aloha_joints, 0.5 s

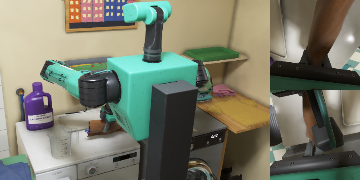R joints 52 47 -80 121 50 -69 -18, 478 -131 111, 23 25 -94, 97 0 24, 5. L joints 85 9 -121 102 64 -71 14, 493 8 77, 23 15 -96, -97 0 -23, 26. Torso joints 802. Base. Camera -1005 691 991, 80 -47 -38, -49 -87 5
[1.483, 0.156, -2.115, 1.780, 1.120, -1.245, 0.248, 0.24, 0.910, 0.820, -1.401, 2.108, 0.869, -1.206, -0.309, 0.04, 0.802, 0.000, 0.000, 0.000]

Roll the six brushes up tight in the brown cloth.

[1.510, 0.155, -2.123, 1.819, 1.087, -1.269, 0.305, 0.22, 0.908, 0.833, -1.396, 2.150, 0.817, -1.200, -0.289, 0.05, 0.801, 0.000, 0.000, 0.000]
